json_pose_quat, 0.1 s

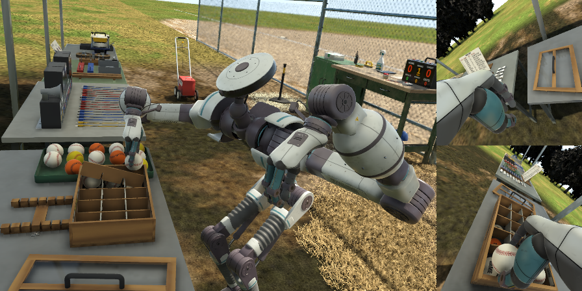R 552 -179 137, 0 0 -100, 60 80 0, 43, tips 21 15 153, 22 101 155, 9 55 79. L 531 594 342, 0 1 -100, -99 -14 0, 15, tips 21 -40 153, 34 -75 155, 9 -76 155. Base. Camera 1147 1118 756, -58 -73 -36, -80 59 10
{"right": {"position": [0.552, -0.179, 0.137], "rotation": [0.001, 0.316, 0.949, -0.001], "gripper": 0.043, "thumb": [0.021, 0.015, 0.153], "index": [0.022, 0.101, 0.155], "middle": [0.009, 0.055, 0.079]}, "left": {"position": [0.531, 0.594, 0.342], "rotation": [0.004, -0.756, 0.655, 0.006], "gripper": 0.015, "thumb": [0.021, -0.040, 0.153], "index": [0.034, -0.075, 0.155], "middle": [0.009, -0.076, 0.155]}, "base": [0.000, 0.000, 0.000]}

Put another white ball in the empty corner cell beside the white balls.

{"right": {"position": [0.552, -0.173, 0.114], "rotation": [0.000, 0.317, 0.948, 0.001], "gripper": 0.028, "thumb": [0.022, 0.028, 0.152], "index": [0.023, 0.089, 0.154], "middle": [0.009, 0.055, 0.078]}, "left": {"position": [0.531, 0.594, 0.343]}}
